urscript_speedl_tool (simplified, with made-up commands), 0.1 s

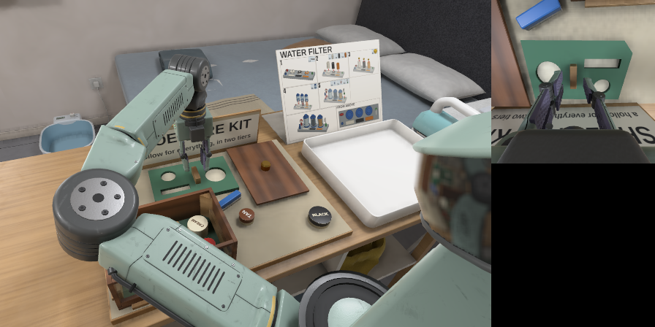R -97 529 609, 1 100 0, -93 1 -37, 36. Base. Camera 1458, 4 65 76, 100 -6 0

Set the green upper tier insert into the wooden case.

speedl(in_tool([-0.002, 0.000, 0.006, 0.00, 0.00, 0.00]), a=5)
rq_move(178)
set_base([0.000, 0.000, 0.00])
